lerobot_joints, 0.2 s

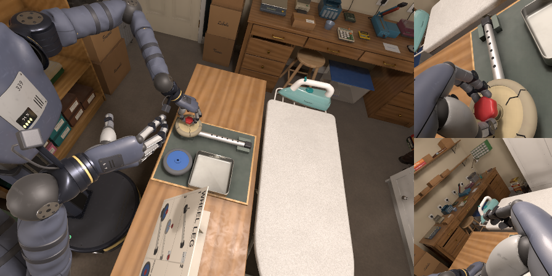R joints 40 27 -6 136 -113 76 -96, 439 -60 491, -2 96 -27, 100 4 7, 96, tips 15 -12 123, 21 106 124, 4 106 125, -13 107 122, -28 104 102. L joints 83 57 -110 112 36 -56 82, 535 251 110, 0 0 -100, -100 -8 0, 28, tips 15 -26 124, 25 -69 125, 6 -70 125, -10 -40 62, -21 -40 56. Torso joints 797. Camera 576 -346 888, 5 55 -83, 99 8 11
{"right_j1.pos": 39.5, "right_j2.pos": 26.8, "right_j3.pos": -6.4, "right_j4.pos": 135.5, "right_j5.pos": -113.0, "right_j6.pos": 76.0, "right_j7.pos": -96.2, "right_grip.pos": 100, "right_thumb_x.pos": 14.9, "right_thumb_y.pos": -12.0, "right_thumb_z.pos": 123.1, "right_index_x.pos": 21.1, "right_index_y.pos": 105.6, "right_index_z.pos": 124.2, "right_middle_x.pos": 3.9, "right_middle_y.pos": 106.3, "right_middle_z.pos": 125.3, "right_ring_x.pos": -12.5, "right_ring_y.pos": 106.7, "right_ring_z.pos": 121.6, "right_little_x.pos": -28.1, "right_little_y.pos": 104.3, "right_little_z.pos": 102.2, "left_j1.pos": 83.0, "left_j2.pos": 56.8, "left_j3.pos": -109.8, "left_j4.pos": 111.8, "left_j5.pos": 36.3, "left_j6.pos": -56.2, "left_j7.pos": 82.3, "left_grip.pos": 29, "left_thumb_x.pos": 15.1, "left_thumb_y.pos": -26.4, "left_thumb_z.pos": 123.7, "left_index_x.pos": 24.5, "left_index_y.pos": -69.0, "left_index_z.pos": 124.9, "left_middle_x.pos": 5.7, "left_middle_y.pos": -70.1, "left_middle_z.pos": 124.7, "left_ring_x.pos": -9.8, "left_ring_y.pos": -40.4, "left_ring_z.pos": 62.1, "left_little_x.pos": -20.9, "left_little_y.pos": -40.2, "left_little_z.pos": 55.8, "t1.pos": 797.1}

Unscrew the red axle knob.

{"right_j1.pos": 39.6, "right_j2.pos": 26.7, "right_j3.pos": -6.5, "right_j4.pos": 135.5, "right_j5.pos": -113.1, "right_j6.pos": 76.0, "right_j7.pos": -96.2, "right_grip.pos": 100, "right_thumb_x.pos": 14.9, "right_thumb_y.pos": -12.0, "right_thumb_z.pos": 123.1, "right_index_x.pos": 21.1, "right_index_y.pos": 105.6, "right_index_z.pos": 124.3, "right_middle_x.pos": 3.9, "right_middle_y.pos": 106.3, "right_middle_z.pos": 125.3, "right_ring_x.pos": -12.6, "right_ring_y.pos": 106.7, "right_ring_z.pos": 121.6, "right_little_x.pos": -28.2, "right_little_y.pos": 104.3, "right_little_z.pos": 102.2, "left_j1.pos": 80.5, "left_j2.pos": 50.4, "left_j3.pos": -106.3, "left_j4.pos": 110.5, "left_j5.pos": 37.2, "left_j6.pos": -75.1, "left_j7.pos": 103.3, "left_grip.pos": 14, "left_thumb_x.pos": 20.1, "left_thumb_y.pos": -65.4, "left_thumb_z.pos": 106.2, "left_index_x.pos": 21.0, "left_index_y.pos": -46.1, "left_index_z.pos": 117.1, "left_middle_x.pos": 4.8, "left_middle_y.pos": -47.2, "left_middle_z.pos": 114.8, "left_ring_x.pos": -9.8, "left_ring_y.pos": -40.4, "left_ring_z.pos": 59.1, "left_little_x.pos": -20.7, "left_little_y.pos": -40.2, "left_little_z.pos": 54.7, "t1.pos": 797.1}
